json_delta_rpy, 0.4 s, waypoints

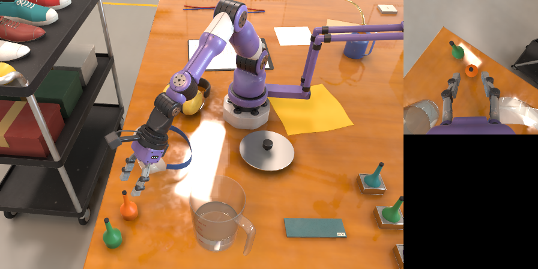R 393 -264 112, 35 -41 -84, -75 -66 0, 43. Camera 874 -54 762, -71 -7 -70, -10 100 0

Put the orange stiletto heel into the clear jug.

{"arm": {"position": {"x": 11.0, "y": -14.5, "z": -29.4}, "rotation": {"roll": -0.5, "pitch": 0.0, "yaw": 0.0}, "grip": 0.38}}
